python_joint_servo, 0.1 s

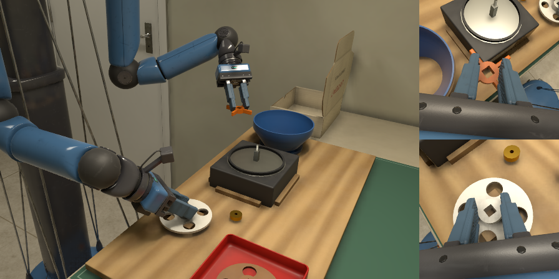R joints -3 -6 100 45 -70 113, 474 -47 55, 35 68 -65, 89 -45 0, 32. L joints 44 -11 125 49 -103 111, 401 293 166, 55 -50 -67, -67 -75 0, 29. Torso joints 767. Base. Camera 882 -565 557, -50 74 -46, 82 57 2
right.servo_j([-0.053, -0.109, 1.740, 0.781, -1.220, 1.970])
right.gripper.move(0.032)
left.servo_j([0.761, -0.189, 2.186, 0.864, -1.796, 1.946])
left.gripper.move(0.029)
torso.move(0.767)
base.move(0.000, 0.000, 0.000)

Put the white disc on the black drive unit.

right.servo_j([-0.053, -0.111, 1.819, 0.763, -1.275, 2.027])
right.gripper.move(0.022)
left.servo_j([0.762, -0.189, 2.187, 0.865, -1.797, 1.945])
left.gripper.move(0.000)
